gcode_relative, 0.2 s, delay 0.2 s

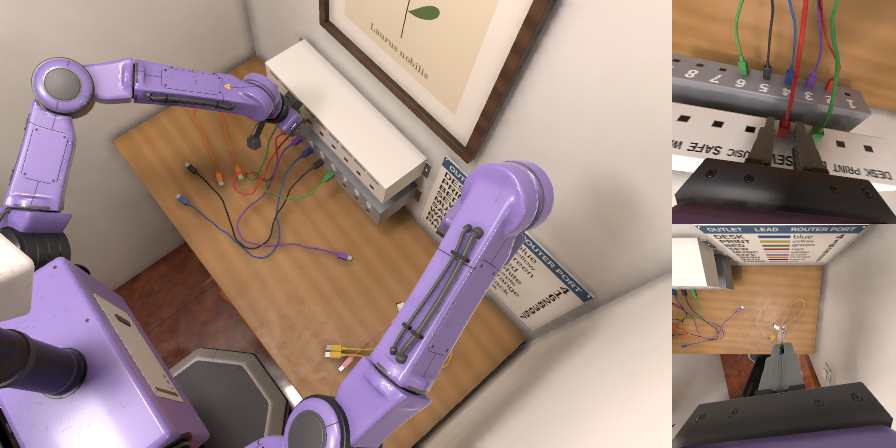R 594 -234 544, 4 1 -100, 19 -98 0, 4. L 667 281 246, 50 0 -87, -1 100 0, 27. Base. Camera 290 -303 1220, 26 31 -91, 78 -63 1

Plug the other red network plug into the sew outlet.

T1 G91 G1 X0.0 Y0.0 Z0.0 A0.0 B0.0 C0.0 S0.0
T2 G91 G1 X-6.6 Y-0.3 Z9.0
